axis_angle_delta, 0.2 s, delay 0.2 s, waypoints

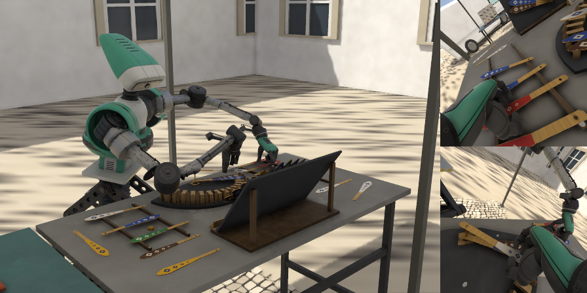R 452 9 67, -16 -1 -99, -19 98 2, 9, tips 18 29 107, 18 62 108, 6 43 68, -10 41 61, -22 40 55. L 604 271 8, -8 -11 -99, -76 65 -1, 17, tips 17 -25 106, 17 -70 107, 6 -43 74, -10 -40 66, -22 -39 59. Base. Camera 778 -1952 757, -16 95 -28, 99 17 -1

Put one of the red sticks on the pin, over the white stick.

right position: -0.1 -0.1 -0.1; gripper: 0.5; thumb: 0.0 0.2 -0.2; index: 0.1 -0.4 -0.2; middle: 0.0 0.0 0.1; ring: 0.0 0.0 0.0; little: 0.0 0.0 0.0
left position: 0.0 0.0 0.0; rotation: 0.01 0.14 -0.99 0.7; gripper: 1.7; thumb: 0.0 0.1 0.0; index: 0.0 0.0 0.0; middle: 0.0 0.0 0.0; ring: 0.0 0.0 0.0; little: 0.0 0.0 -0.1
base: 0.0 0.0 0.0
